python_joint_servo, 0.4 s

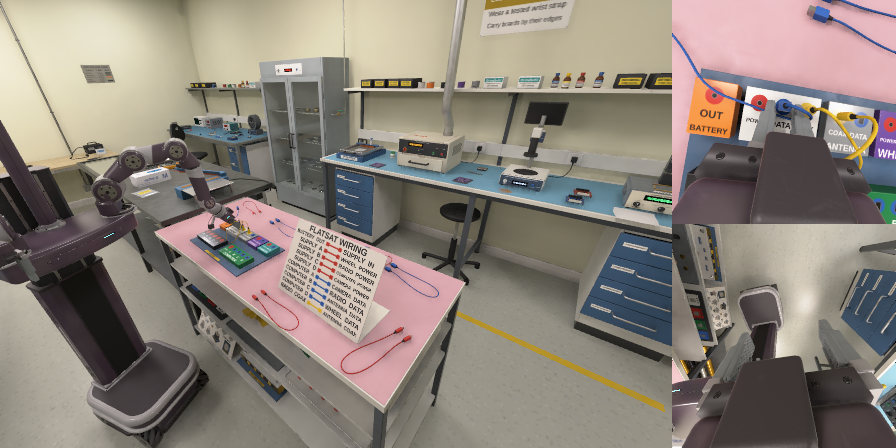R joints 19 -8 21 122 0 45 -19, 309 -273 298, 0 0 -100, 0 -100 0, 94. L joints 49 49 22 102 23 -29 -4, 332 571 55, 21 53 -82, 93 -36 0, 26. Torso joints 821. Base. Camera 1346 -494 773, -33 82 -47, 93 36 -3
right.servo_j([0.329, -0.141, 0.369, 2.130, 0.000, 0.784, -0.329])
right.gripper.move(0.094)
left.servo_j([0.864, 0.863, 0.389, 1.780, 0.395, -0.504, -0.072])
left.gripper.move(0.026)
torso.move(0.821)
base.move(0.000, 0.000, 0.000)

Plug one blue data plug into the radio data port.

right.servo_j([0.330, -0.141, 0.369, 2.130, 0.000, 0.784, -0.330])
left.servo_j([0.846, 0.759, 0.404, 1.880, 0.410, -0.513, -0.070])
